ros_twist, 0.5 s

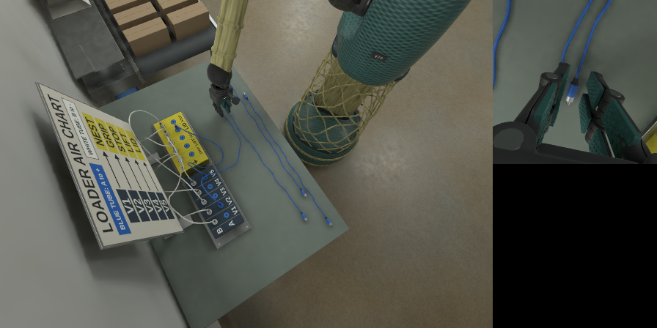R 613 -492 867, 0 0 -100, 91 -42 0, 24. Base. Camera 1116 -165 1809, -32 -12 -94, -45 89 4

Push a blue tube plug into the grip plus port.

twist: {linear: {x: 0.000, y: -0.004, z: -0.049}, angular: {x: 0.00, y: 0.00, z: 0.00}}
gripper: {position: 0.024}
cmd_vel: {linear: {x: 0.000, y: 0.000}, angular: {z: 0.000}}
